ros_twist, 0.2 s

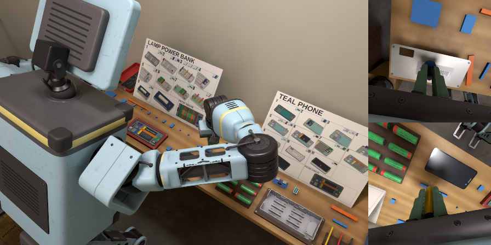R 428 -289 138, 1 1 -100, -65 76 0, 13. L 389 333 61, 0 0 -100, 0 -100 0, 11. Base. Camera -218 -632 1075, 54 40 -75, 59 -81 -1

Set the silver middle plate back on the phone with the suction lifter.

right_twist: {linear: {x: 0.000, y: 0.000, z: 0.000}, angular: {x: 0.00, y: 0.00, z: 0.00}}
right_gripper: {position: 0.000}
left_twist: {linear: {x: 0.003, y: -0.063, z: 0.005}, angular: {x: 0.00, y: 0.00, z: 0.00}}
left_gripper: {position: 0.008}
cmd_vel: {linear: {x: 0.000, y: 0.000}, angular: {z: 0.00}}
